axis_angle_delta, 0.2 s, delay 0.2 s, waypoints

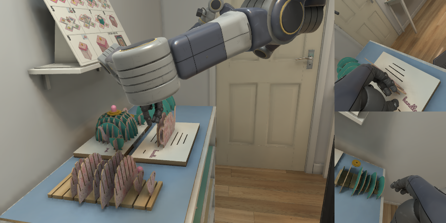R 540 -269 316, 0 0 -100, 100 0 0, 96, tips 15 -12 123, 21 106 124, 4 106 125, -13 107 122, -28 104 102. L 429 200 154, -1 1 -100, 6 100 1, 12, tips 15 -33 125, 24 -60 126, 6 -61 125, -10 -40 66, -21 -39 60. Base. Camera -56 787 436, 56 -77 -32, -82 -57 -6

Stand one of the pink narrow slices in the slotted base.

right position: 0.0 -0.1 0.0
left position: 1.4 7.9 -0.5; rotation: 0.01 0.00 1.00 40.2; gripper: 1.2; thumb: 0.0 0.0 0.0; index: 0.0 0.0 0.0; middle: 0.0 0.0 0.0; ring: 0.0 0.0 0.0; little: -0.1 0.0 0.0
base: 0.0 0.0 0.0
